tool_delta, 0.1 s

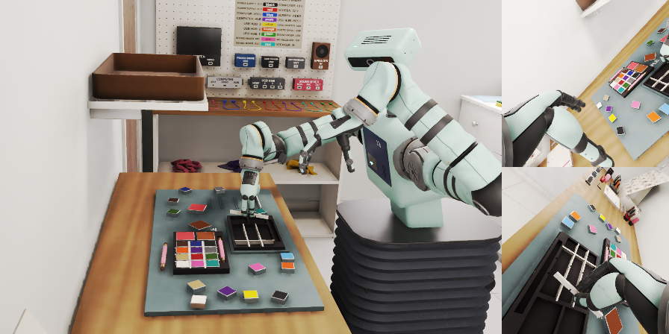R 26 559 1322, 1 98 22, -22 21 -95, 1, tips 13 31 105, 18 44 106, 4 45 106. L 170 326 1018, 0 100 0, 99 0 14, 81, tips 13 10 103, 18 -89 104, 3 -90 105. Base. Camera 626, 2 31 95, 100 -5 0

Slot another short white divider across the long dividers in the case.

R515533499503496475499t500502499i500498500m500499499 L500500500500500500500
